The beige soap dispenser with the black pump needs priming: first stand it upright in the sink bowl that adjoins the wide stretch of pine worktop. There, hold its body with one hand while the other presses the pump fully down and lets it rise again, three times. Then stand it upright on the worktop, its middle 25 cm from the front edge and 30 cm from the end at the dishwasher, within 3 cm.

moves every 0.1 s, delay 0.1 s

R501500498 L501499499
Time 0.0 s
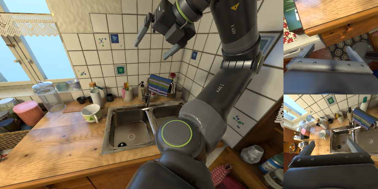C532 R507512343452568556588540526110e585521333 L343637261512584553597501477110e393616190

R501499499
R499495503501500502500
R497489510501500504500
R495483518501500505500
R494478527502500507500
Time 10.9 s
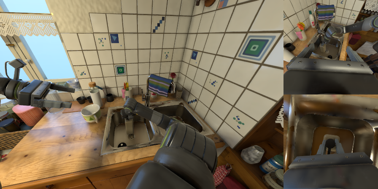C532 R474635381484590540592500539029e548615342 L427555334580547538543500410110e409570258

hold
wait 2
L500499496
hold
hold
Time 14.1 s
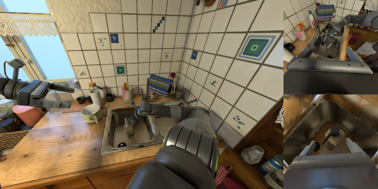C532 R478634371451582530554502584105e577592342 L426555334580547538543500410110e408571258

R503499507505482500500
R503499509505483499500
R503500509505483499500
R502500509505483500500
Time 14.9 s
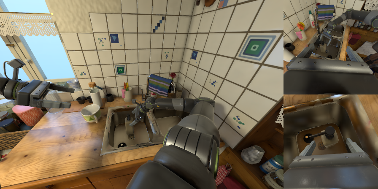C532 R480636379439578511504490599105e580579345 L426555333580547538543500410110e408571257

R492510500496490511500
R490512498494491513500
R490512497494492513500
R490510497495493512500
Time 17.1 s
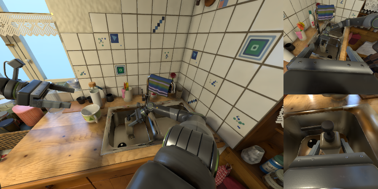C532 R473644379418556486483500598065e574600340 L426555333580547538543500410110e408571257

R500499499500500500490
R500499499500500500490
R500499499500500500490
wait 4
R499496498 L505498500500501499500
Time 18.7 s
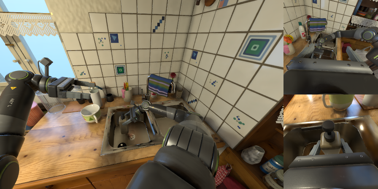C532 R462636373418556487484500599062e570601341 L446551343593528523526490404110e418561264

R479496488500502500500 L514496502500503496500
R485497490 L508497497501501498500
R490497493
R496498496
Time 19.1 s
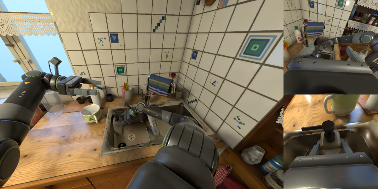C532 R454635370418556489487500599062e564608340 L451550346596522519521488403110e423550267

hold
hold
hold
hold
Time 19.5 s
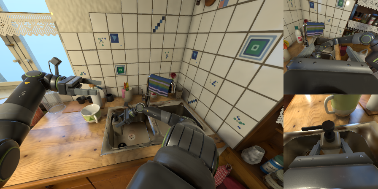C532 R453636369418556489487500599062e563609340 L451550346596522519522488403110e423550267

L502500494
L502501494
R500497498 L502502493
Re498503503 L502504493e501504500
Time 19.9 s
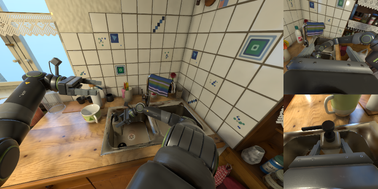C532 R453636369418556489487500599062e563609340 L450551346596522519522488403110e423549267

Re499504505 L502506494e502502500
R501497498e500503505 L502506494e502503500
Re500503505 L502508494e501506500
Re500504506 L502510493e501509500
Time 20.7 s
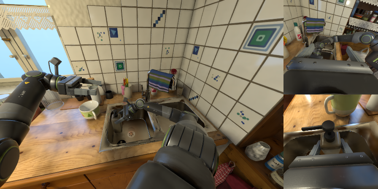C532 R453626369418556489487500599062e564602344 L450550346596522519522488403110e423549267

Re500505509 L503517494e501515500
Re500505509 L502518494e501516500
Re500504509 L502519493e501517500
Re500504509 L502520493e501518500
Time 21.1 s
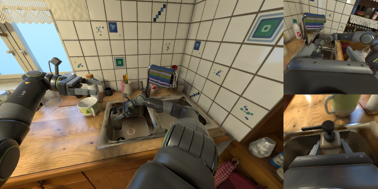C532 R453617369418556489487500599062e566595347 L450550346596522519522488403110e423548267

R500497498e500504508 L502521494e501519500
Re500504507 L502521494e501519500
Re500504507 L502521494e501520500
Re500504507 L502522494e501520500
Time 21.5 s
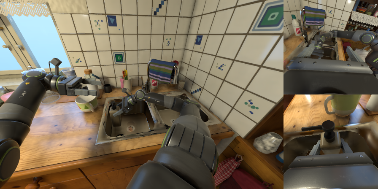C532 R453608369418556489487500599062e567586351 L450551346596522519522488403110e423549267

Re500503506 L502522494e501519500
Re499504505 L502521494e501519500
Re499504505 L502521494e501520500
Re499504505 L502521494e501519500
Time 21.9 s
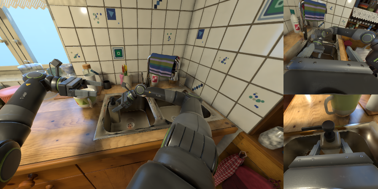C532 R453599369418556489487500599062e568577354 L450552346596522519522488403110e423550267

Re499504504 L502520494e501517500
Re499505503 L502517494e501515500
Re498505503 L502516494e501514500
Re498506503 L502517494e501514501
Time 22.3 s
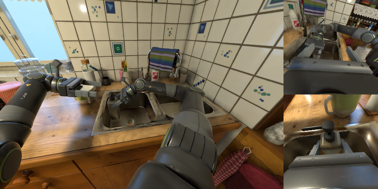C532 R453590369418556489487500599062e568568355 L450552346596522519522488403110e423551267

Re498506502 L502516494e502513501
Re498507502 L502515495e502512501
Re498508502 L502513495e502510501
Re498508501 L502512494e502509500
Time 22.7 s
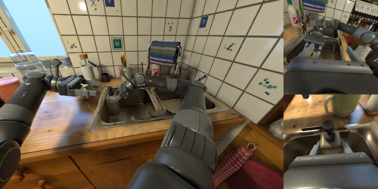C532 R453582370418556489487500599062e568560356 L451551346596522519522488403110e423550267

Re498508501 L502511494e501509500
R501498498e498508501 L502509494e501508500
Re498508501 L502507494e501506500
Re498508501 L502506494e501504500
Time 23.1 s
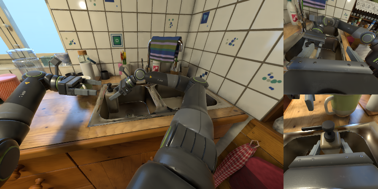C532 R453577370418556489487500599062e568556356 L450550346596522519522488403110e423549267

Re498507501 L502504495e502502501
L502502495
hold
L502500494
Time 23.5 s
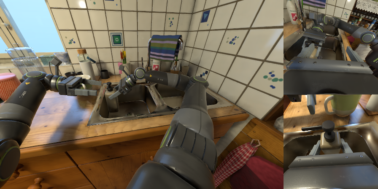C532 R453576370418556489487500599062e568555356 L451551346596522519522488403110e423550267

hold
hold
hold
R502501495500502501500
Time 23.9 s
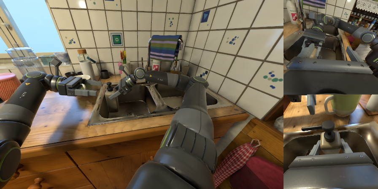C532 R453576370418556489487500599062e568555356 L451551346596522519522488403110e423551267

R502504491500504501500
R502507486500506500500 L503500494
R502510483500507500500 L505501495
R501510484500505500500 L507503496
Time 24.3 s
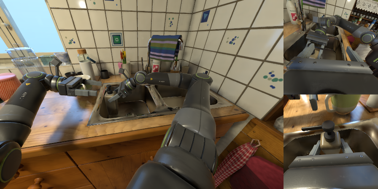C532 R453579366417555495494500600062e570550355 L451551346596522519522489403110e423551267

R500508488500503500500 L509505496
R500507493500502500500 L509506497
R500506496 L508506497
R500504496 L506506496
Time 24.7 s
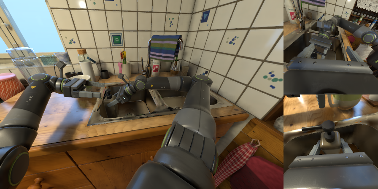C532 R452584362417556499499500600062e570555355 L454554347596522519522488403110e424558267

R501502497 L504507496
L504506496
R501500498 L503504496
L502502497
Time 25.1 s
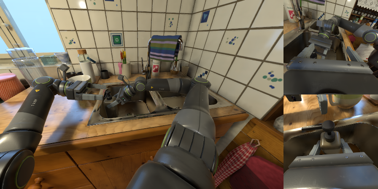C532 R452585362417556499499500600062e570556355 L455557347596522519522489403110e424560268

hold
hold
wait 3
L501499496
hold
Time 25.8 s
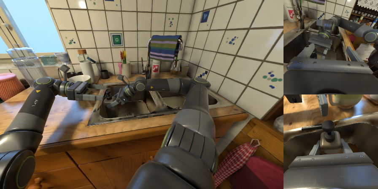C532 R452585362417556499499500600062e570556355 L456557347596522519522488403110e425561268

hold
L502499496
hold
L501500497
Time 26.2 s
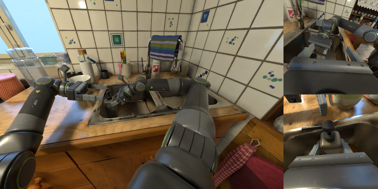C532 R452585362417556499499500600062e570556355 L456557347596522519522489403110e424562268

L501504497
L502507497
L502510497
L501511496
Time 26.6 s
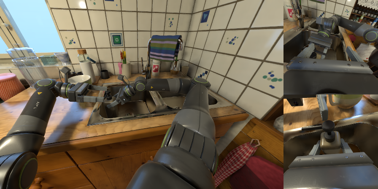C532 R452585362417556499499500600062e570556355 L456559347596522519522488403110e425563268

L501512496
L501513496499500500500
L501512497
L501510497
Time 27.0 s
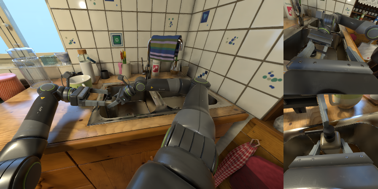C532 R452585362417556499499500600062e570557355 L456564347596522519522489403110e425567267

L501507497
L501506497
L501506497
hold
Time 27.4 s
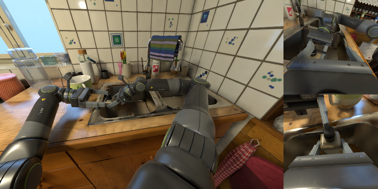C532 R452585362417556499499500600062e570557356 L456565347596521520522491403110e425568267

hold
hold
hold
hold
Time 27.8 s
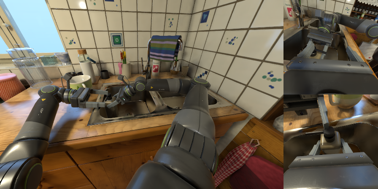C532 R452585362417556499499500600062e570557356 L456565347596521520522492403110e425568267

L501500497
L501495497
L501489497
L501486497
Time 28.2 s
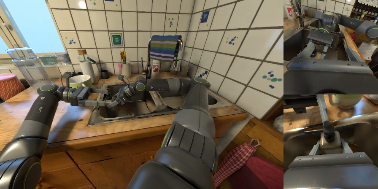C532 R452585362417556499499500600062e570557356 L456562347596521519522490403110e425566267

L501486498
L501487497
L501491497
hold
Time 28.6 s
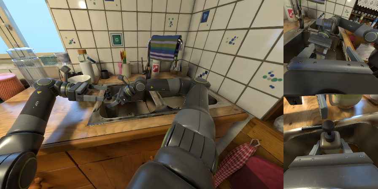C532 R452584362417556499499500600062e570557355 L456557347596522519522488403110e425562268

hold
hold
L500503496
L500507496
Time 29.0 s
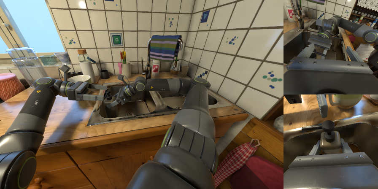C532 R452585362417556499499500600062e570557355 L456558347596522519522488403110e425562268

L501510497
L502511497
L502512496
L501513496
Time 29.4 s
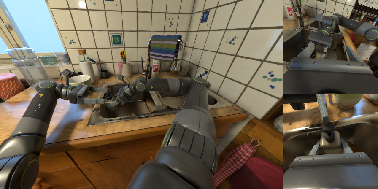C532 R452585362417556499499500600062e570557355 L456562347596522519522488403110e425565267

L501512496
L501510497
L501508497
hold
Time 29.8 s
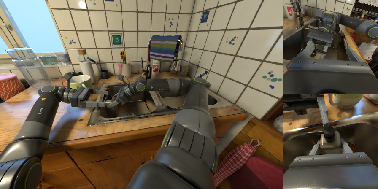C532 R452585362417556499499500600062e570557356 L456565347596521519522491403110e425568267

hold
hold
hold
hold
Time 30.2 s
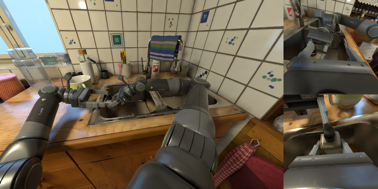C532 R452585362417556499499500600062e570557356 L456565347596521520522492403110e425568267

hold
L501505497
L501500497
L501495497
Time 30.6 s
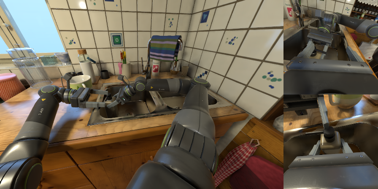C532 R452585362417556499499500600062e570557356 L456565347596521520522491403110e425568267

L501489497
L501486497
L501486498
L501487497
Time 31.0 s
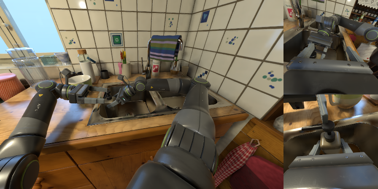C532 R452584362417556499499500600062e570557355 L456560347596522519522489403110e425565267

hold
hold
L500502497
L501506497
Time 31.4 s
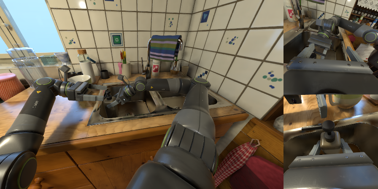C532 R452585362417556499499500600062e570557355 L456557347596522519522488403110e425562268

L501510497
L501511497
L501512496
L501513496
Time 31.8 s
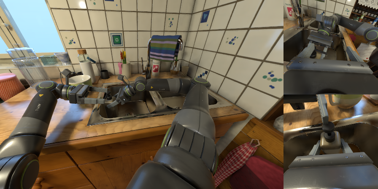C532 R452585362417556499499500600062e570557355 L456561347596522519522488403110e425565267

L501512497
L501511497
hold
hold
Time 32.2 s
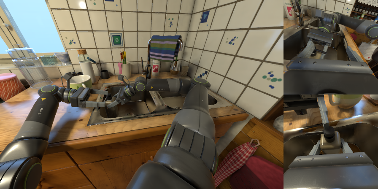C532 R452585362417556499499500600062e570557356 L456565347596521519522491403110e425568267

L501506497
hold
hold
hold
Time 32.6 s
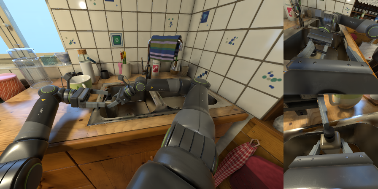C532 R452585362417556499499500600062e570557356 L456565347596521520522492403110e425569267

hold
L501500497
L501494498
L501487498
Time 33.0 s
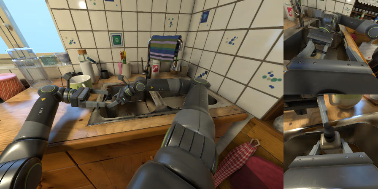C532 R452585362417556499499500600062e570557356 L456564347596521519522491403110e425568267

L501483497
L498477496
L495472494
L494472492
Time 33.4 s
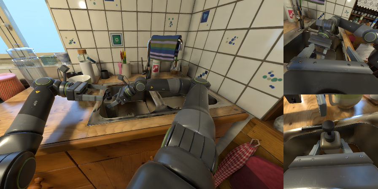C532 R452584362417556499499500600062e570557355 L455555346596522519522488403110e424562268

L494476492
L496486494
hold
hold
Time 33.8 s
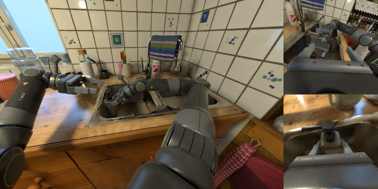C532 R452585362417556499499500600062e570557355 L453547345596522519522488403110e422556267

hold
hold
hold
L501500497
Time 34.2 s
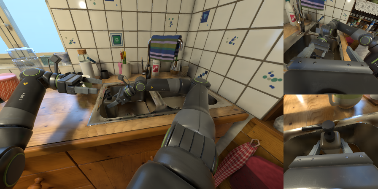C532 R452585362417556499499500600062e570557355 L453547345596522519522488403110e422556267

hold
hold
R502496500 L496498492500498501500
R502491502500498500500 L489497485500496502500
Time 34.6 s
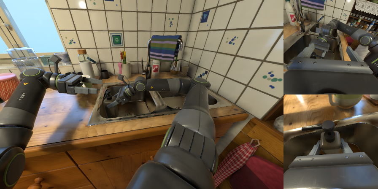C532 R452584362417556499499500600062e570555355 L452547344595523520523488403110e421559266

R502480506501494499500 L479495476499494503500
R503470510501491499500 L471493468498493504500
R504460511501490499500 L467492464499492504500
R505454508501491500500 L465491463499491504500
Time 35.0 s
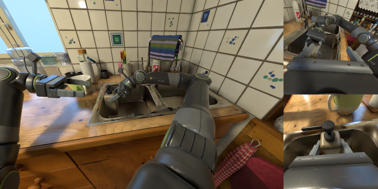C532 R453573367419558489486500599062e568550356 L440545332591529530535488407110e413572260

R505450502500493500500 L465491463498491505500
R505448496500496501500 L465491463498491505500
R504446493500498502500e481506510 L464491463498491505500
R504446492501498501500e473514514 L464491463498490505500
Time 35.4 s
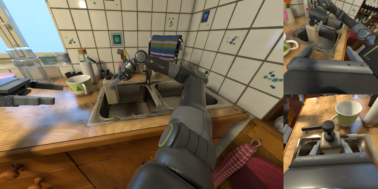C532 R455550367421558483479500598062e563548359 L424541316583537542549489414110e400575250

R503447492500497501500 L464491464498489505500
R499450491500497502500 L463491465498488506500
R490458487500495502500 L463492465498487507500
R480465482500493502500 L463492464498486507500
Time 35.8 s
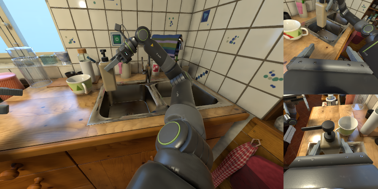C532 R455531364421558479474499597062e551551364 L409537303571544554564491423110e390574240

R467474477500491502500 L462492464498486507500
R458481474500489501500 L462492464498486506500
R455484472499488501500 L464492465498486506500
R456485472499487501500 L467492468498488506500
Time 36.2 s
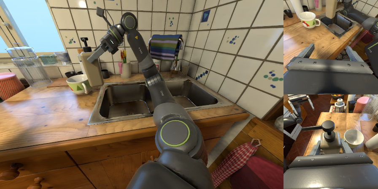C532 R438520353426557465457500590062e510554368 L390534286550554568581496442110e377569220

R458487474500488501500 L476493475498491505500
R458492477500489502500 L486496484499494503500
R458502483500490502500 L494498492500497502500
R457511489499491501500
